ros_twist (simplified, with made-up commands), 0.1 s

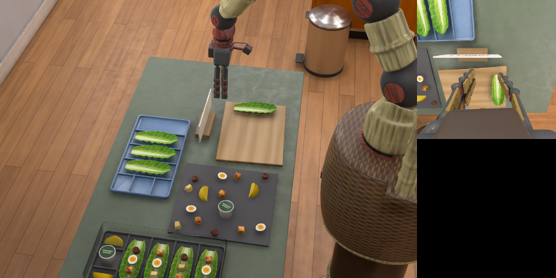R 613 -226 1005, 1 1 -100, 22 -98 -1, 59. Base. Camera 47 1314 2316, 27 -67 -69, -93 -37 -1

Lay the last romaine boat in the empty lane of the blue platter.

twist: {linear: {x: -0.156, y: -0.156, z: -0.095}, angular: {x: 0.00, y: 0.01, z: 0.03}}
gripper: {position: 0.059}
cmd_vel: {linear: {x: 0.000, y: 0.000}, angular: {z: 0.00}}
